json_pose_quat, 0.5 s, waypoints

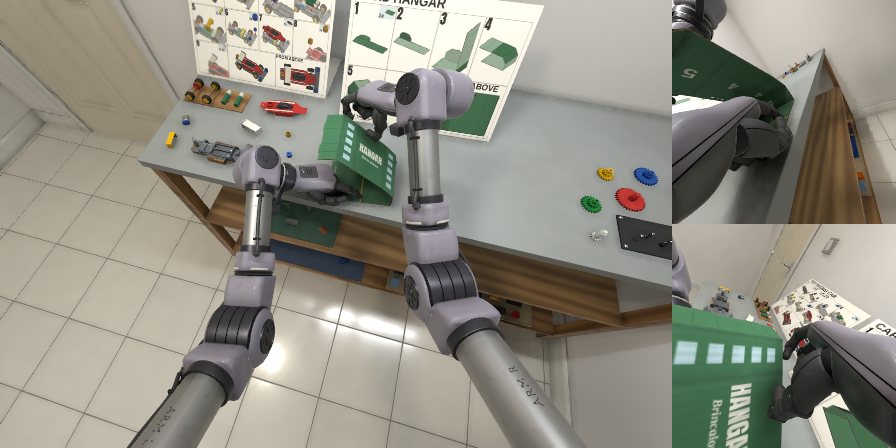R 712 -85 901, 13 24 -96, 75 62 26, 23, tips 16 20 109, 23 73 110, 5 44 75, -11 40 66, -27 38 59. L 596 -22 764, -2 -39 -92, -16 91 -38, 0, tips 33 -78 95, 26 -110 121, 5 -40 64, -11 -37 59, -27 -36 55. Base. Head -3 64. Camera 222 -3 1401, 44 -2 -90, -5 -100 0
{"right": {"position": [0.712, -0.085, 0.901], "rotation": [0.011, 0.416, 0.899, 0.137], "gripper": 0.023, "thumb": [0.016, 0.020, 0.109], "index": [0.023, 0.073, 0.110], "middle": [0.005, 0.044, 0.075], "ring": [-0.011, 0.040, 0.066], "little": [-0.027, 0.038, 0.059]}, "left": {"position": [0.596, -0.022, 0.764], "rotation": [0.025, 0.074, -0.977, 0.197], "gripper": 0.000, "thumb": [0.033, -0.078, 0.095], "index": [0.026, -0.110, 0.121], "middle": [0.005, -0.040, 0.064], "ring": [-0.011, -0.037, 0.059], "little": [-0.027, -0.036, 0.055]}, "base": [0.000, 0.000, 0.000], "head": [-0.054, 1.118]}

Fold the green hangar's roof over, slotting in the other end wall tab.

{"right": {"position": [0.713, -0.080, 0.899], "rotation": [0.014, 0.416, 0.900, 0.129], "gripper": 0.024, "thumb": [0.015, 0.020, 0.109]}, "left": {"position": [0.591, 0.017, 0.779], "rotation": [0.028, 0.081, -0.979, 0.185], "thumb": [0.033, -0.078, 0.094], "index": [0.026, -0.098, 0.125], "middle": [0.005, -0.040, 0.063], "ring": [-0.011, -0.037, 0.060]}, "head": [-0.055, 1.118]}
